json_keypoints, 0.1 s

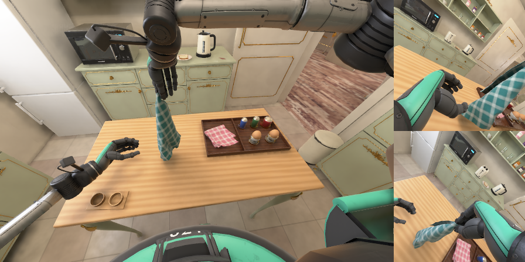R 459 44 344, -1 -1 -100, 97 25 -1, 0, tips 14 43 125, 24 49 125, 4 50 125, -12 47 122, -28 49 109. L 434 191 126, 21 -94 -26, -98 -21 -5, 36, tips 15 -22 124, 21 -72 126, 4 -73 125, -13 -73 122, -28 -75 109. Base. Head -8 46. Camera 90 -11 567, 67 -10 -74, -14 -99 0
{"right": {"points": [460.0, 44.9, 463.5, 449.0, 41.7, 343.7, 468.4, 46.7, 343.4], "thumb": [13.8, 42.5, 124.7], "index": [24.2, 48.6, 125.1], "middle": [4.2, 49.5, 125.3], "ring": [-12.4, 46.7, 121.7], "little": [-27.7, 48.9, 109.3]}, "left": {"points": [408.0, 304.0, 157.3, 406.3, 185.4, 124.2, 461.0, 197.0, 126.9], "thumb": [15.0, -21.5, 124.4], "index": [21.0, -72.4, 125.6], "middle": [3.8, -72.5, 125.0], "ring": [-12.6, -72.8, 121.9], "little": [-27.6, -74.9, 109.2]}, "base": [0.0, 0.0, 0.000], "head": [-0.140, 0.804]}

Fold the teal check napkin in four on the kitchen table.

{"right": {"points": [460.0, 44.2, 466.2, 449.6, 40.7, 346.3, 468.1, 48.1, 346.1], "thumb": [17.0, 64.2, 115.8], "index": [20.0, 37.0, 120.9], "middle": [4.0, 44.1, 122.8], "little": [-27.6, 48.9, 109.3]}, "left": {"points": [384.7, 294.7, 147.2, 396.7, 174.1, 124.7, 449.8, 192.1, 126.4], "thumb": [15.1, -21.3, 124.5], "index": [21.0, -71.6, 125.6], "little": [-27.5, -75.0, 109.2]}, "base": [-0.1, 0.1, 0.000]}
